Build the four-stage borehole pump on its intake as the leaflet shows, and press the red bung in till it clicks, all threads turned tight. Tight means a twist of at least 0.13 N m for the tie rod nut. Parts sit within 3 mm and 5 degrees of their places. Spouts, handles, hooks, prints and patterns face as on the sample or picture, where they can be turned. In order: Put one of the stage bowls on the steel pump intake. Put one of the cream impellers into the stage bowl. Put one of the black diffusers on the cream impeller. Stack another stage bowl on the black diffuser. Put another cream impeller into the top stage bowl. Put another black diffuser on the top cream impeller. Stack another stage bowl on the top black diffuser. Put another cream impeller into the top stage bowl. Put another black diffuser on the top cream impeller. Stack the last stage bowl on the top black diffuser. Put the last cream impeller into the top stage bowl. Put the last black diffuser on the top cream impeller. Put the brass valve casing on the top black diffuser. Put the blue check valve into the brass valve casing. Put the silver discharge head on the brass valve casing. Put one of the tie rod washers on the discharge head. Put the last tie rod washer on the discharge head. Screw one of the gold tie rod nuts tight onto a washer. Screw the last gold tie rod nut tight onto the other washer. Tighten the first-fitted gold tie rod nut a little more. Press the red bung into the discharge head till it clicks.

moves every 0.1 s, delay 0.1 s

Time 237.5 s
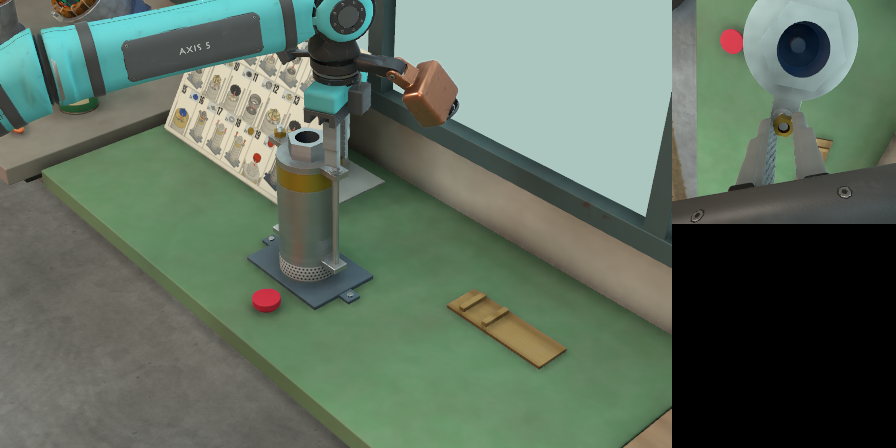C534 R498686559500600500541500591016

R499502500
hold
hold
R499500500500520500500
R499500500500540500500
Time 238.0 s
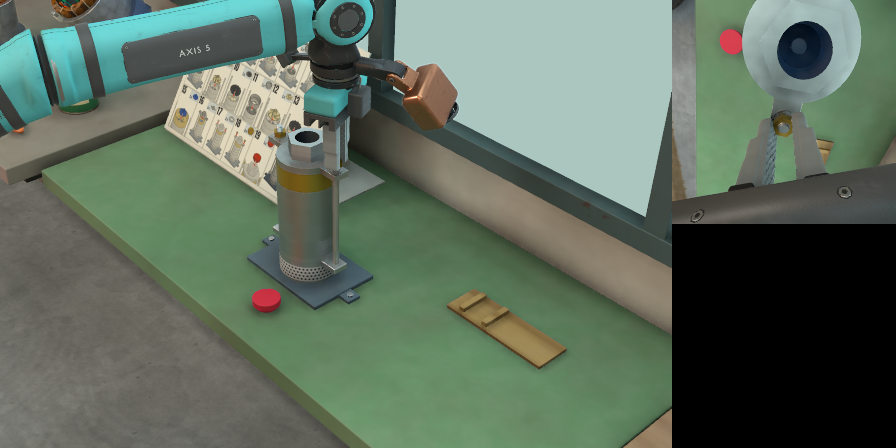C534 R498687559500600500541500591016

R499500500500556500500
R499499500500561500500
R499499501500563500500
R499499501500563500500
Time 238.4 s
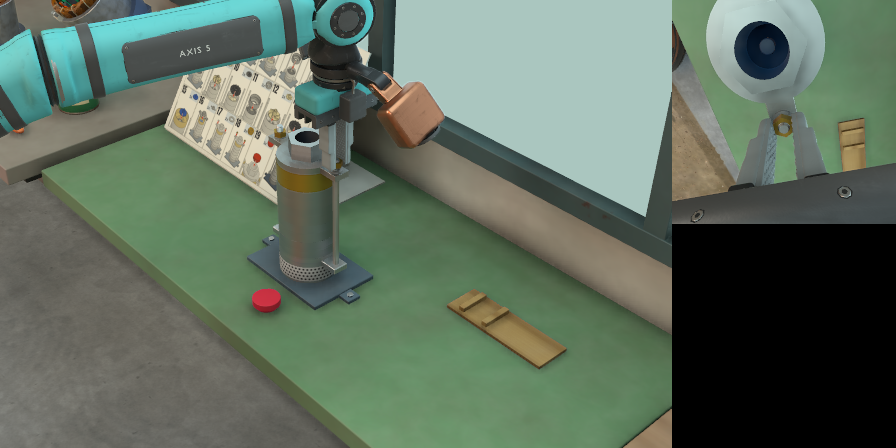C534 R498687559500600500581500559016

R499499501500563500500
R499499501500563500500
R499499500500563500500
R499499500500562500500
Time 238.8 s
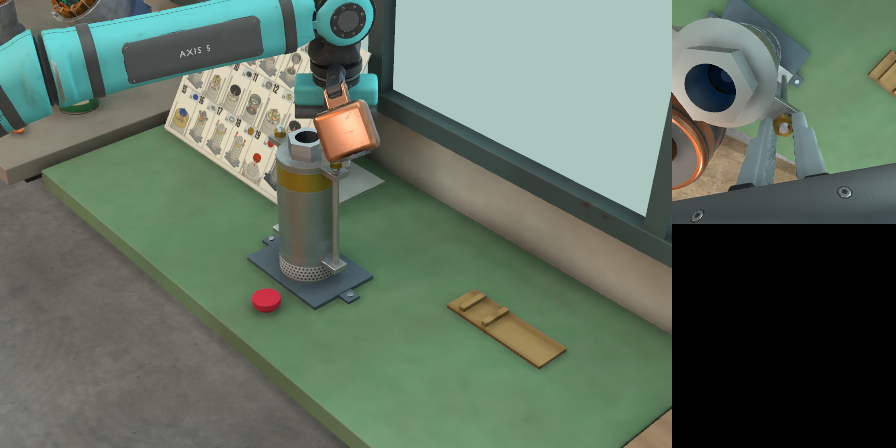C534 R498687559500600500600500490016

R499499500500557500500
R499498500500549500500
R499498501500536500500
R499498501500524500510
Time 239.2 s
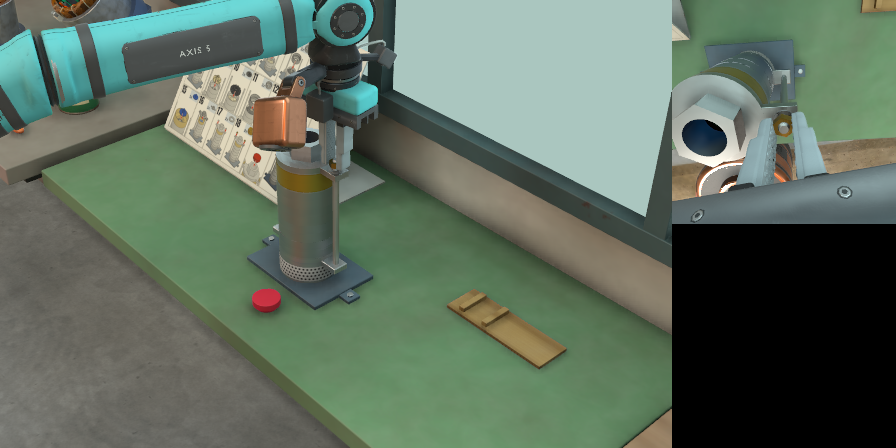C534 R498687559500600500573500431016

R499498501500513500509
hold
hold
hold
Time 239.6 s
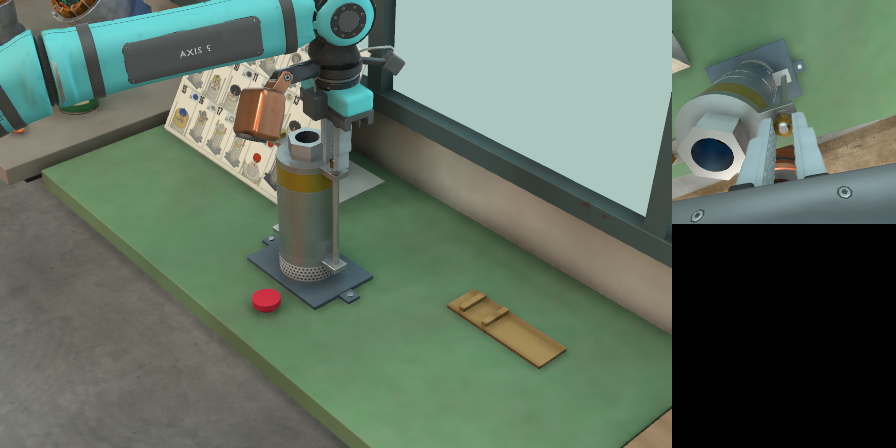C534 R498687559499600500556500417016

R499499500
R499499500500496499500
R499498500500477499500
R499498500500456500500
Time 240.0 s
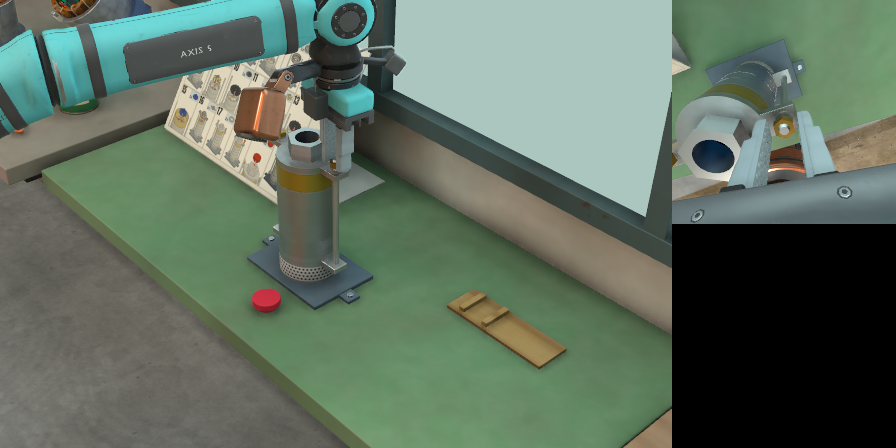C534 R498687559500600500557500418025

R498498500500439500500
R498499500500432500500
R498499500500430499500
R498498500500429499500
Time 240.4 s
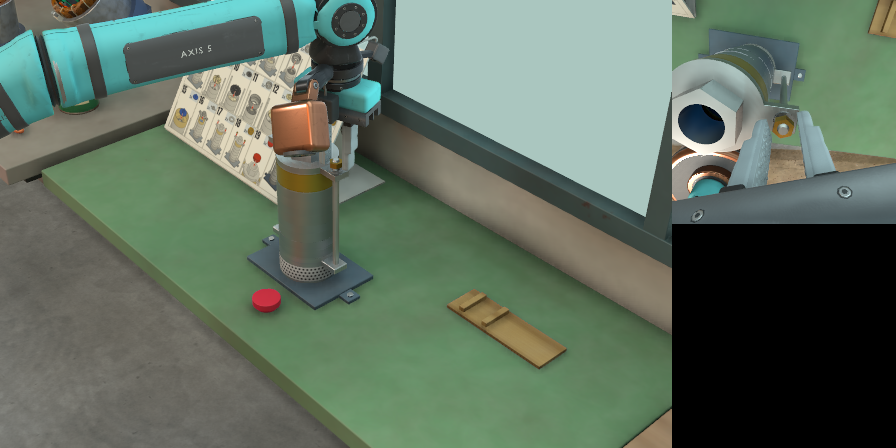C534 R498687559500600500593500463025

R499498500500429499500
R499498500500429500500
R499499500500429500500
R498499500500429500500
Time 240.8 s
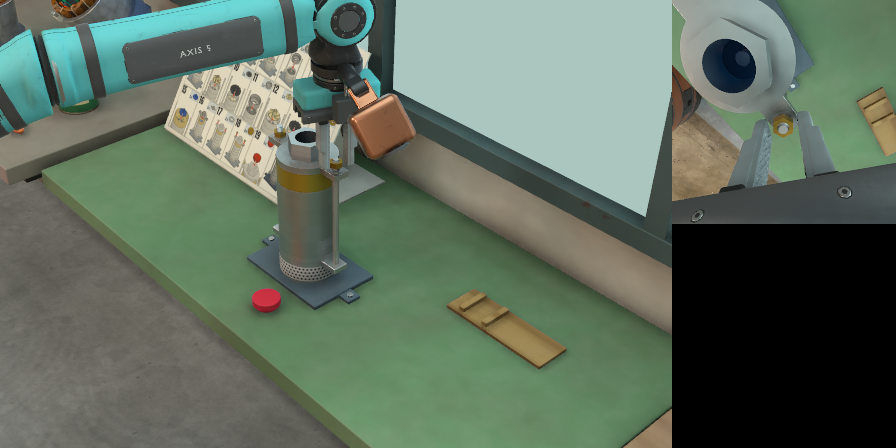C534 R498687559500600500590500543025

R498498500500429499500
R498498500501429499500
R499498500501430500500
R499499500500430500500
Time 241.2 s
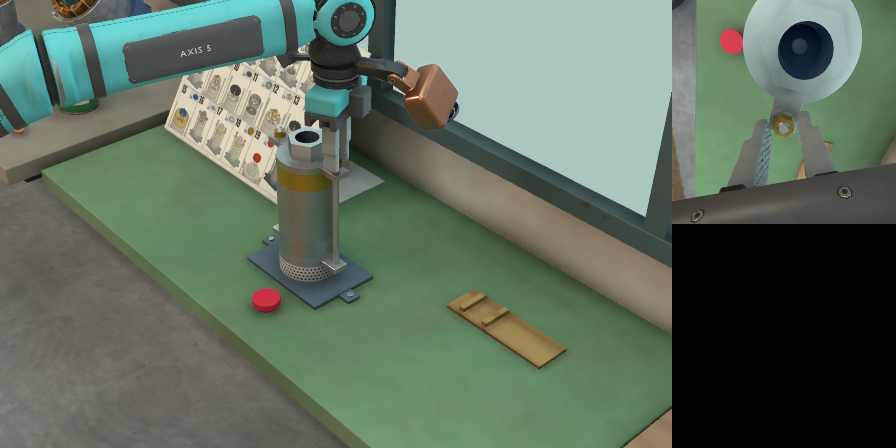C534 R498687559500600500530500595025

R499499500500429500500
R498498500501429500500
R498498500501429500500
R498498500501429500500
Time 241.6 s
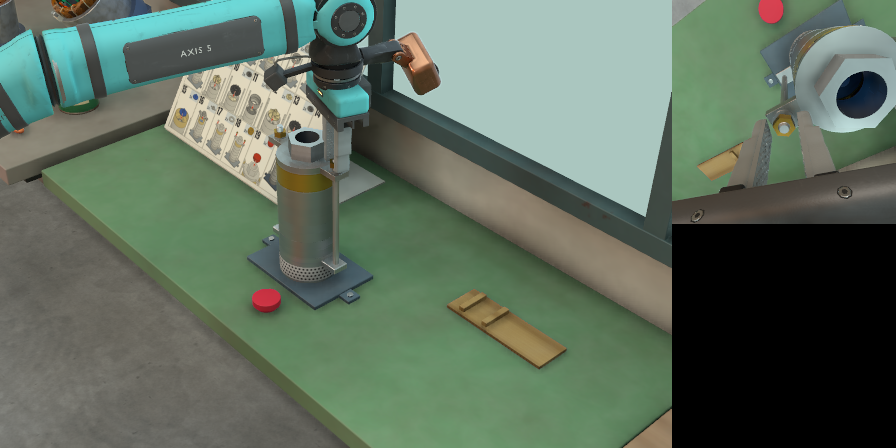C534 R498687559500600500451500587025

R499499501500429500500
R499498500500429500500
R499498500500430500500
R499498500500430500500
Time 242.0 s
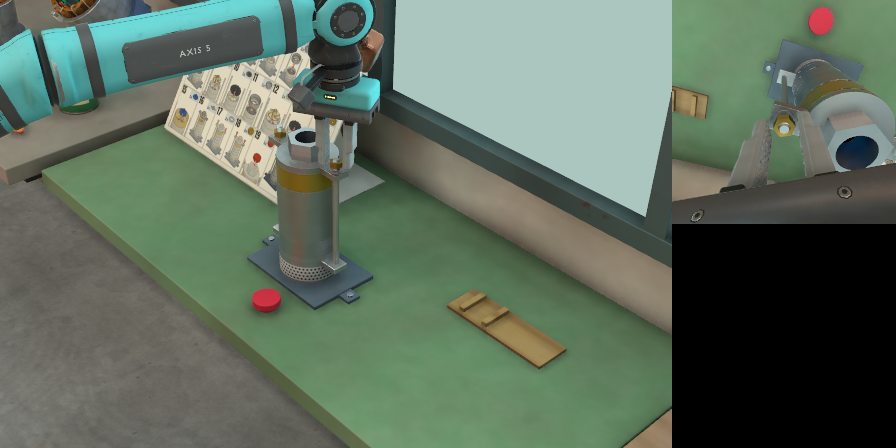C534 R498687559500600500403500523025

R498499500500429500500
R498499500500430501500
R498499500500438501500
R499498500500449501500
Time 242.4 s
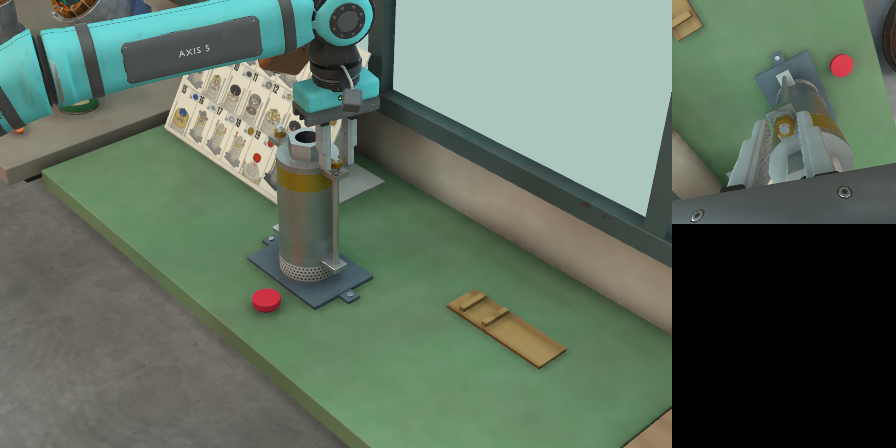C534 R498687559500600500416500445025

R499498501500464500500
R499498501500477500500
R498499500500488500500
R498499500
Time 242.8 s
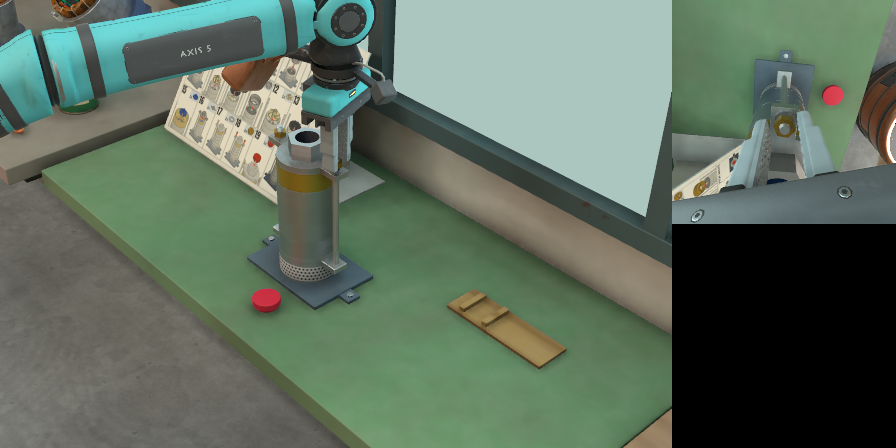C534 R498687559500600500452500412025

hold
R499498500500500500487
hold
hold
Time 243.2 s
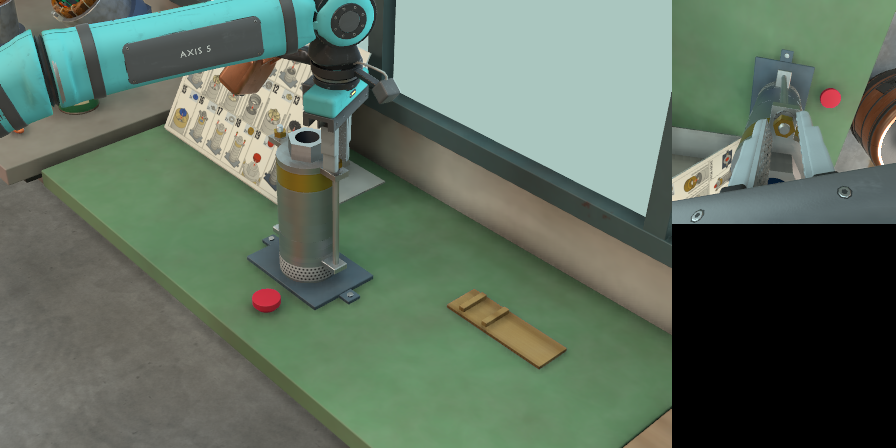C534 R498687559500600500456500410017

hold
R499498500500500499494
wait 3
R499498500500523500500
R499498500500546500500
R499498500500563500500
